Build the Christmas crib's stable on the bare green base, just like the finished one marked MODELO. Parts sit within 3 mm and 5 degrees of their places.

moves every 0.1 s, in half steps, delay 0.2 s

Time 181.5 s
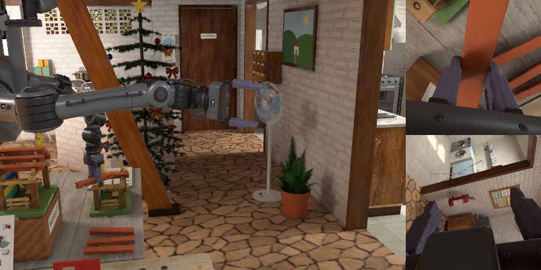C515 R538556514597510477507401487094e405552484 L371676702500600499574500432033e324570742

L500468602500524500500
L499470604500522500500
L499470604501522498500
L500470602501524498500
L500468602502524501500
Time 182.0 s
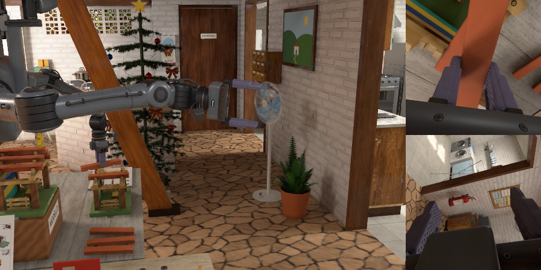C515 R538556514597510477507401487094e405552484 L371667731500600499557500418033e309564744

L499470604502524501500
L499484604500524500500
L499504601500524500500e522496502
L502538585501524498500
L502568567503522500500
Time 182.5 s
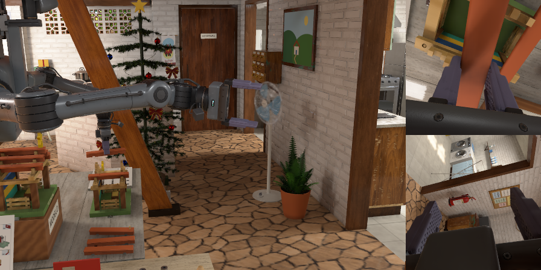C515 R538556514597510477507401487094e405552484 L371661760499600499536499407033e306561744

L498584537502520501500
L500578513501516498500
L499548502501508498500
hold
hold
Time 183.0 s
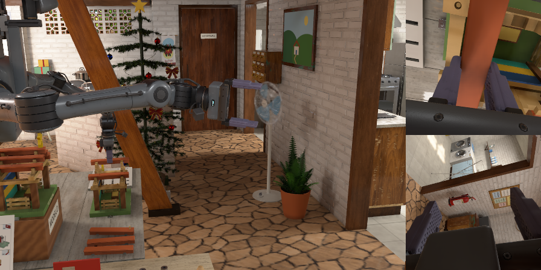C515 R538556514597510477507401487094e405552484 L371679772499600500519500402033e317566744

L501500498
hold
hold
hold
L500502500500502500500
L500506500
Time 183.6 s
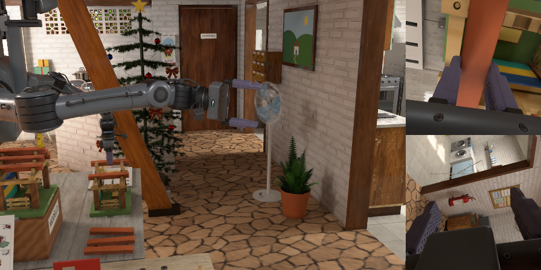C515 R538556514597510477507401487094e405552484 L371679772500600500519500402033e317567743

L500510500
L500510500
L500510500
L500510500
L500510500
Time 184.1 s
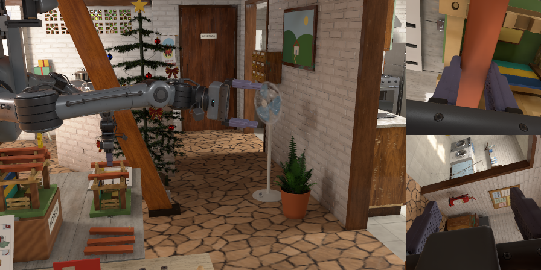C515 R538556514597510477507401487094e405552484 L371682772500600500518500402033e318568743

L500510500
L500514500
L498500499
hold
hold
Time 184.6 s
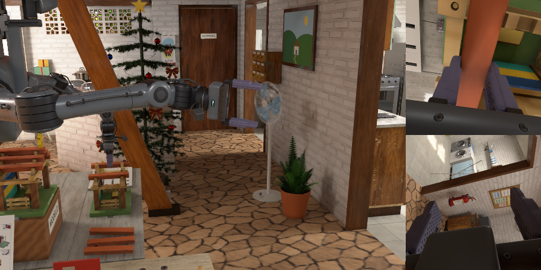C515 R538556514597510477507401487094e405552484 L371683772500600500518500402033e319569743

hold
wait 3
L500496500
L500494500
hold
hold
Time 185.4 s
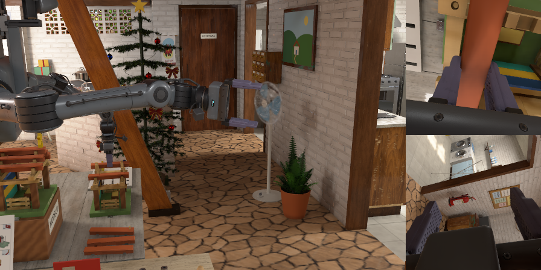C515 R538556514597510477507401487094e405552484 L371682772500600500518500402033e318569743

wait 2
L500504503
L502508501
L500510500
L500512497
L500516497
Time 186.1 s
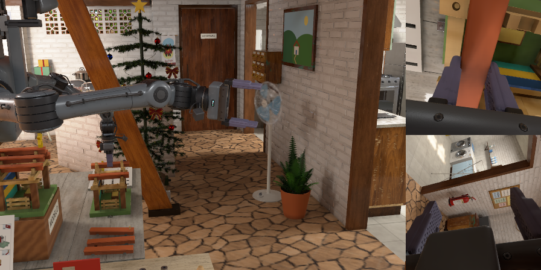C515 R538556514597510477507401487094e405552484 L371683772500600500518500402033e319569743

L500500497
hold
hold
hold
hold
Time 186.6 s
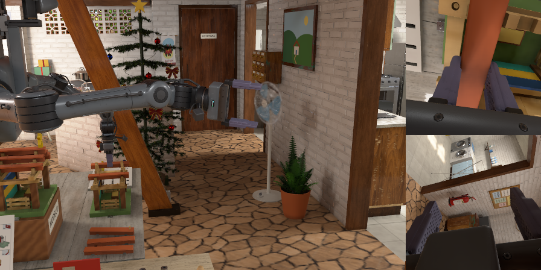C515 R538556514597510477507401488094e405552484 L371683772500600500518500402033e319569743

hold
hold
L500498500
L500494500
L500494500500498500500
L500498500
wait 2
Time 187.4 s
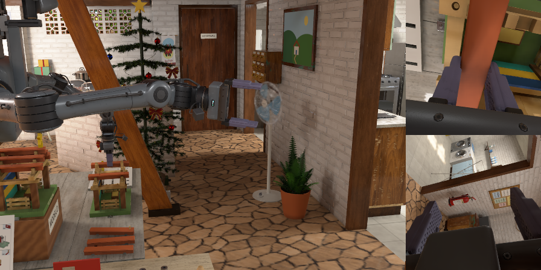C515 R538556514597510477507401487094e405552484 L371682772500600500518500402033e318568743

L500504500
L500508500
L500510500
L500510500
L501512498
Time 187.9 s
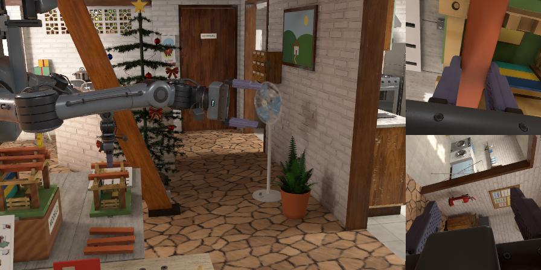C515 R538556514597510477507401487094e405552484 L371683772499600500519500402033e319569743

L498512499
L500506500
hold
hold
L500500500500500500500
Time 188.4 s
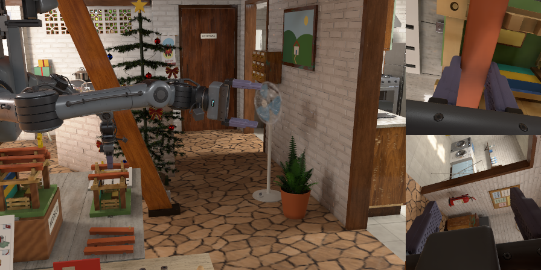C515 R538556514597510477507401487094e405552484 L371685772501600500518500402033e319570743

hold
hold
hold
L500500500500500500513
hold
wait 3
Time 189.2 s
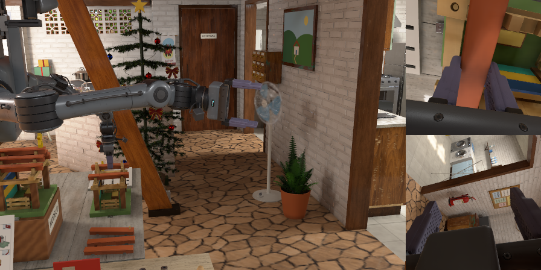C515 R538556514597510477507401487094e405552484 L371685772501600500518500402033e319570743

hold
L501498498
L501476496499498502500
L501442490
L506426474500500503500
L511430449500502503503
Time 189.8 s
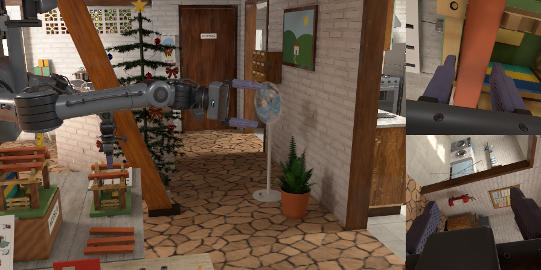C515 R538556514597510477507401487094e405552484 L371683771500600500519500402046e318569743

L516454425
L518484410
L521510403
L521524403
L521528403
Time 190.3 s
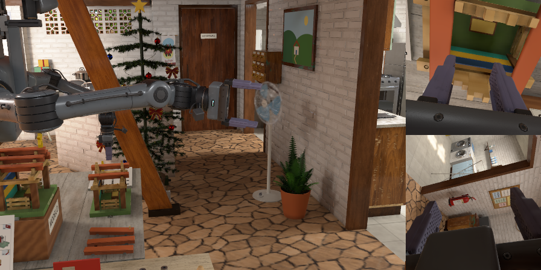C515 R538556514597510477507401487094e405552484 L374668756499600501518501402049e311563744

L520528405e535512496
L520528405e542514494
L522528406e546514492
L520528405
L520528405498502499500
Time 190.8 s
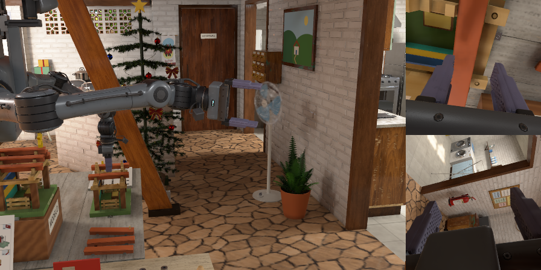C515 R538556514597510477507401487094e405552484 L380675729499600500518501402049e320567743

L520528405
L522528406
L522528406
L520528405
L520528405
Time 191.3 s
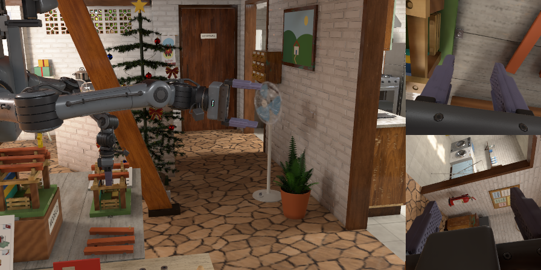C515 R538556514597510477507401487094e405552484 L386683702500600500518500402049e335574738

L522528406e568532453
L522528406
L522528406500502500500
L519528406
L519528406
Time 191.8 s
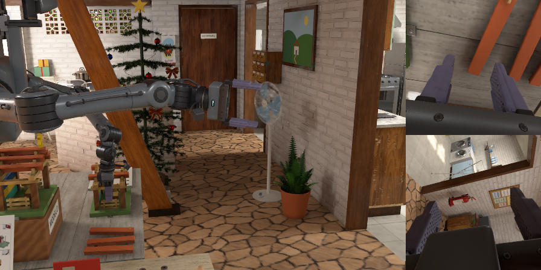C515 R538556514597510477507401487094e405552484 L392691676500600500518500402049e354584726

L519538412
L517554420
L511566444
L506570468
L503550490
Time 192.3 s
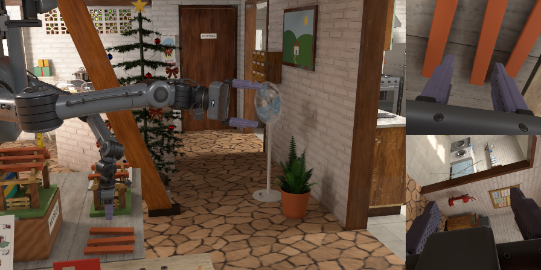C515 R538556514597510477507401487094e405552484 L397702651499600500517500401049e367596707

L501518498
hold
hold
L498538499
L498574499500502500500
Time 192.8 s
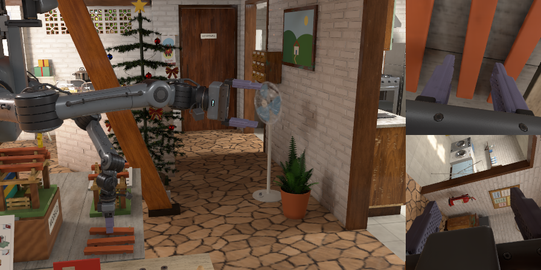C515 R538556514597510477507401487094e405552484 L398713646500600500517500401049e368602700

L497570497e498528465
L500548500
L500526503
hold
hold
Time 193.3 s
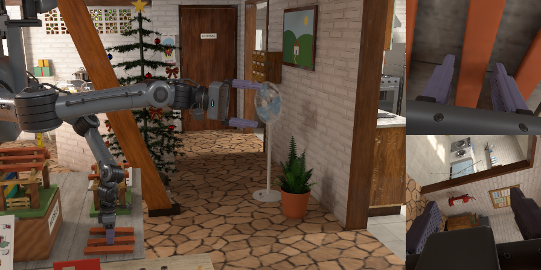C515 R538556514597509477507401487094e405552484 L398726646499600500516500401049e367608693

L502498501500500500460
L501500498500500500460
L500500500500500500460
L500500500
L502500501500500500461
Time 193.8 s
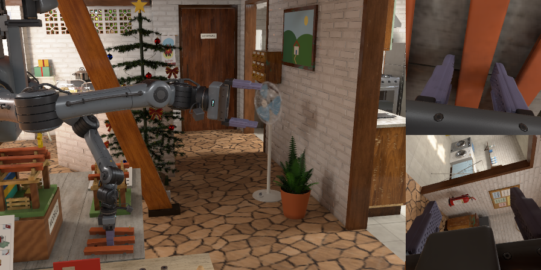C515 R538556514597510477507401487094e405552484 L398728646499600500516500401049e367608693

hold
hold
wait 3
L498468506
L496436515
L492426543
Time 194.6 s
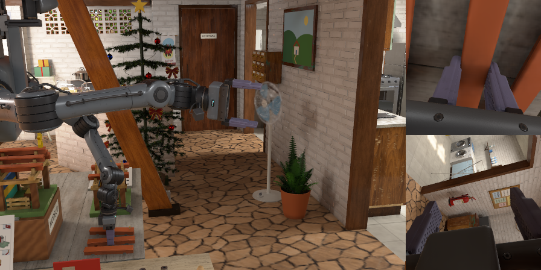C515 R538556514597510477507401487094e405552484 L398728646499600500516500401033e367608693

L486430567
L480438585
L480448593500498500500
L480452593
L480452593
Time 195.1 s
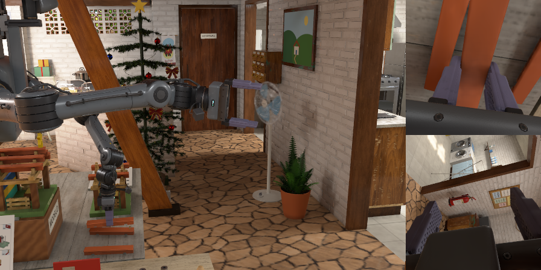C515 R538556514597510477507401487094e405552484 L395709660500600500516500401033e362597712

L480452593e451446561
L478452594
L480452595
L478452594
L480452593
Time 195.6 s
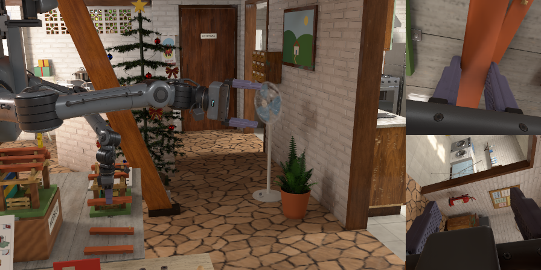C515 R538556514597510477507401487094e405552484 L389695686500600500517500401033e348582730

L481452594
L480452593
L478452594
L480452595
L480450595
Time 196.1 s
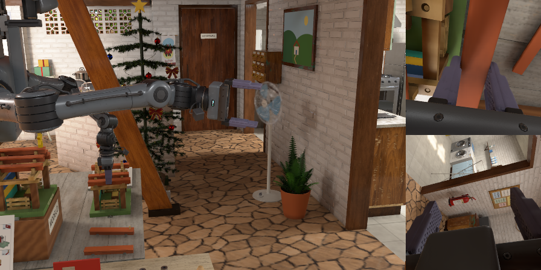C515 R538556514597510477507401487094e405552484 L383682713500600500517500401033e329571741

L480450593
L481452594502498501500
L480454595
L480456593
L480482593
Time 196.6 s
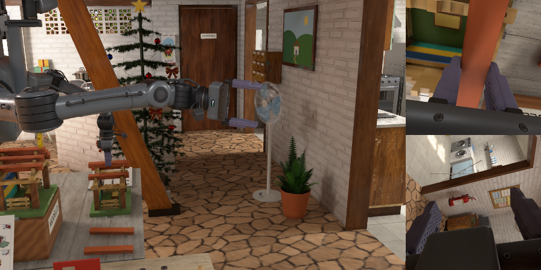C515 R538556514597510477507401487094e405552484 L378668739500600500517500401033e314564744

L482512587e500496500
L488546555e518508500
L495564525e527518499
L498548506
L500516500
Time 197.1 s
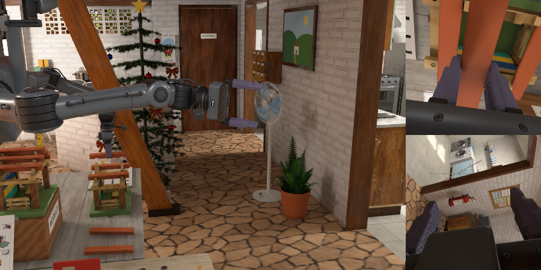C515 R538556514597510477507401487094e405552484 L373667762499600500518500402033e311562744

hold
hold
hold
hold
hold
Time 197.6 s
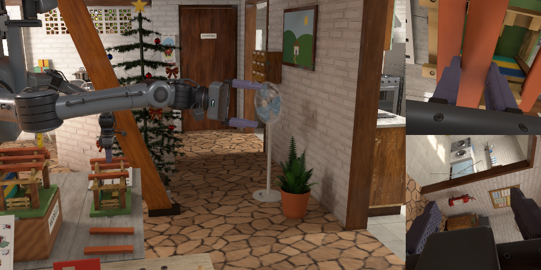C515 R538556514597510477507401487094e405552484 L373673763500600500517500402033e313564744

L500502500
L498506499500498500500
L498508499
L500508500
L500510500
L500510500
L500510500
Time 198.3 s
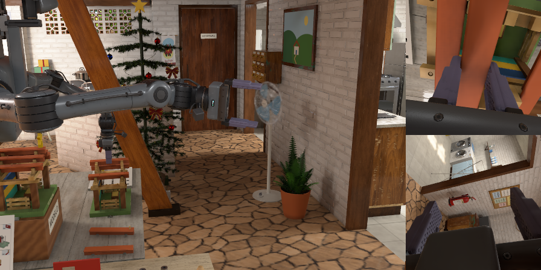C515 R538556514597510477507401487094e405552484 L372675762499600500518500402033e314565744

L500510500
L500510500
L500510500
L501508498
hold
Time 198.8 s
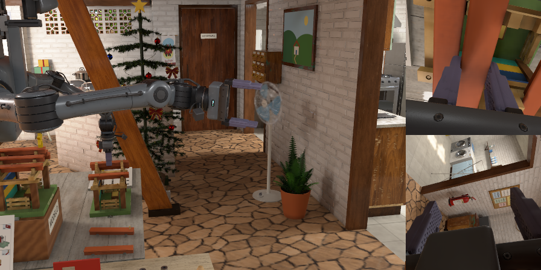C515 R538556514597510477507401487094e405552484 L372678762499600500518500402033e315566744

L500502500
hold
hold
L500500500
hold
hold
hold
L500500500500500500513
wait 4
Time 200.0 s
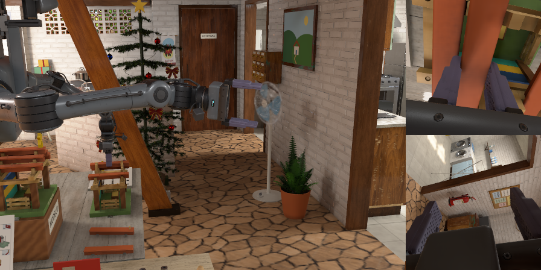C515 R538556514597510477507401487094e405552484 L372679762499600500518500402033e315566744

hold
L501486496
L503454487
L506434471
L513446441500502500500
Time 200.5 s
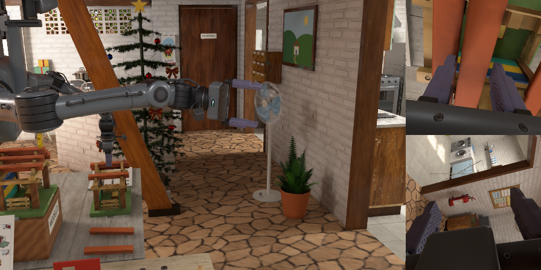C515 R538556514597510477507401487094e405552484 L372678762499600500518500402046e315566744

L518472413500502500503
L521498400499502502500
L521516397499502502500
L522522396498502499500
L521524397498502499500e544510495
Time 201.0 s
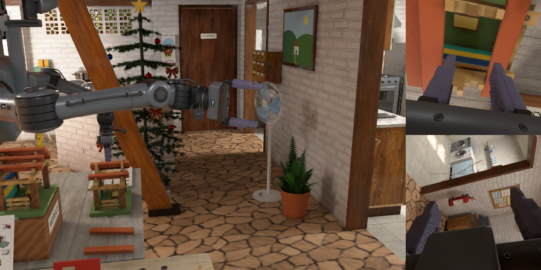C515 R538556514597510477507401487094e405552484 L376667744499600500517501401049e312563744

L521524397500502500500
L522522399500502500500
L519524396499504502500
L521522397
L522522399
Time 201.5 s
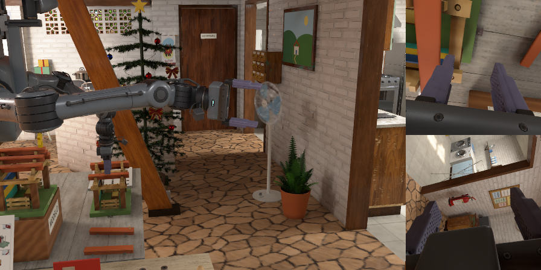C515 R538556514597510477507401487094e405552484 L382673715500600501515501401049e325567742

L521522397500502500500e574526468
L521522397e576526462
L522522399498502499500e574528455
L520524399500504500500
L520522399
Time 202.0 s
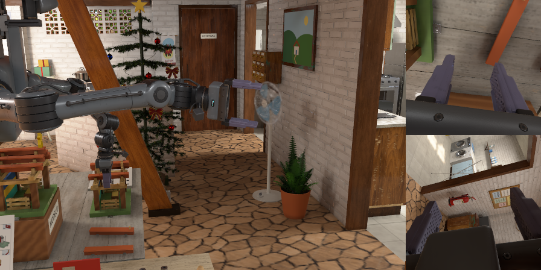C515 R538556514597510477507401487094e405552484 L388680686499600500513500401049e345575734

L521522397500502500500
L522522399498502499500
L521522397
L520526399500502500500
L520536402500504500500
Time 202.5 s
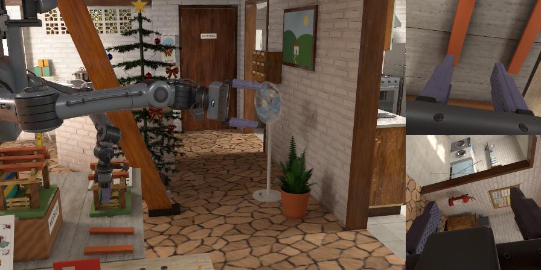C515 R538556514597510477507401487094e405552484 L394686658499600500511500401049e364585717

L519548412
L514568428500502500500e524540421
L510582448e511540431
L507582470498502499500
L503568487
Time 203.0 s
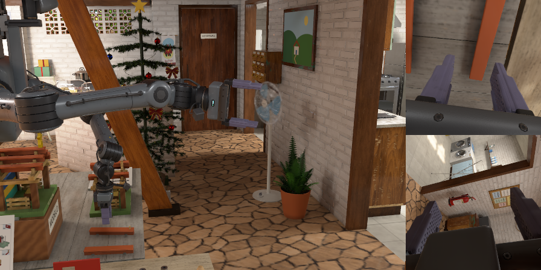C515 R538556514597510477507401487094e405552484 L399699633499600500508500400049e376596694

L501534498
L500508503
L502500504501500498500
hold
hold
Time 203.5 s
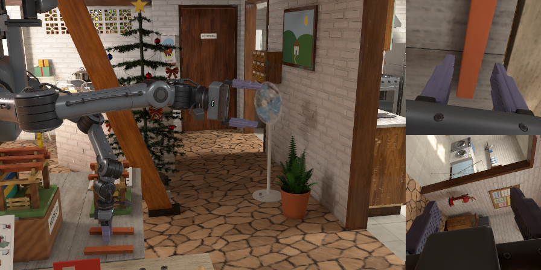C515 R538556514597510477507401487094e405552484 L400713628499600500508500400049e375602685

L501536498
L500572497
L495570496
L498550499
L503526503
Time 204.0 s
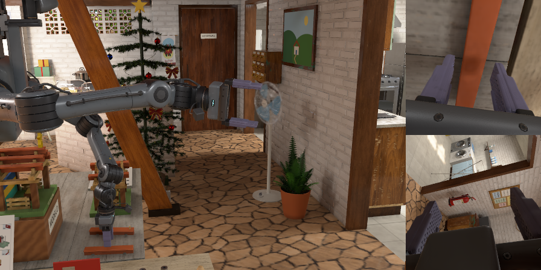C515 R538556514597510477507401487094e405552484 L400721628499600500508500400049e374606681

L500508500
hold
L500500500500500500460
L500500500500500500460
L500500500500500500460
hold
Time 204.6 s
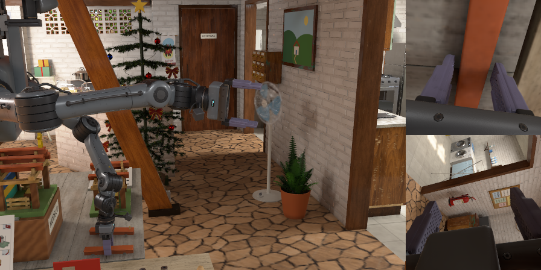C515 R538556514597510477507401487094e405552484 L400728628500600500508500400049e372610677

L500500500500500500465
hold
hold
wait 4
L500470503
L498438509
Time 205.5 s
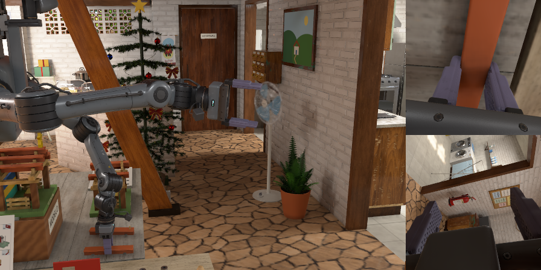C515 R538556514597510477507401487094e405552484 L400728628500600500507500400033e372610677

L497422529500498500500
L491418545
L486430567
L483446582499498502500
L481458591499496502500e473458585
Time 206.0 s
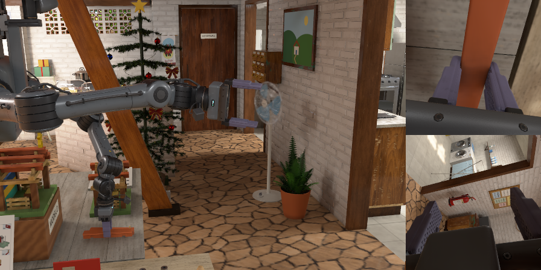C515 R538556514597510477507401487094e405552484 L399710635500600500508500400033e373602691

L480464593
L480466593502498501500
L481468594502498501500
L481468594500498500500
L480466595500498500500
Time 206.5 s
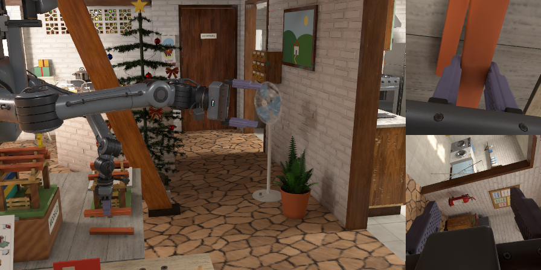C515 R538556514597510477507401487094e405552484 L393698661500600500511500401033e365590714

L480466595500498500500
L481466594500498500500
L481466594500496500500e437458547
L480468593e441456539
L480466593e438462534
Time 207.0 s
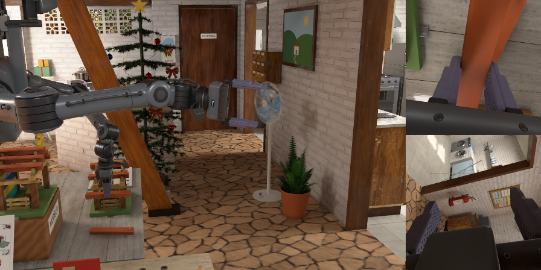C515 R538556514597510477507401487094e405552484 L388689687500600500513500401033e348579732

L481466594502498501500
L481466594
L481466594500498500500
L481466594500496500500
L480466595
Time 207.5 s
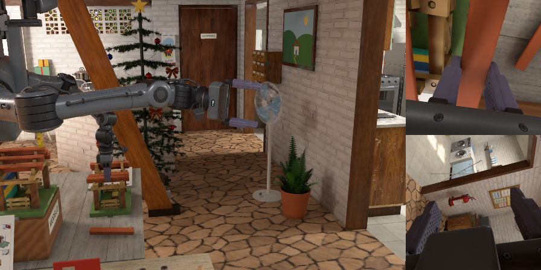C515 R538556514597510477507401487094e405552484 L382679713500600500515500401033e330569741

L481466594500498500500
L482472590500498500500
L485494571
L490514549500498500500
L495516525
